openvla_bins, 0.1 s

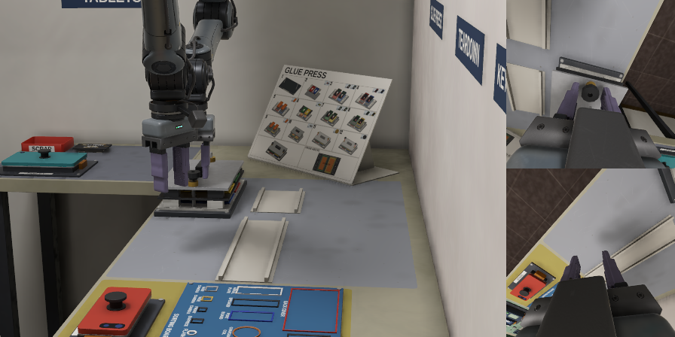R -152 25 1562, 1 97 25, 62 -20 76, 43. L -129 8 1816, 1 97 25, -100 -1 5, 43. Base. Camera 556, -1 -97 -25

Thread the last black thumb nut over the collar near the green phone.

128 127 134 128 126 128 118 128 122 127 128 128 128 117 128 128 128
